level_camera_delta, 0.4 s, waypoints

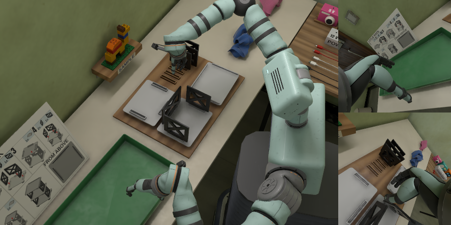R 44 1285 1121, -15 96 -24, 50 29 81, 30, tips 13 18 105, 17 61 106, 3 60 105. L -59 1233 551, 0 100 0, 98 0 -21, 81, tips 13 10 103, 18 -89 104, 3 -90 105. Base. Camera 1478, 1 82 58, 100 -1 0

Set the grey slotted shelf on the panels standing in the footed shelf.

R454526539482498511501t500500500m500500500 L500500500 B500500500
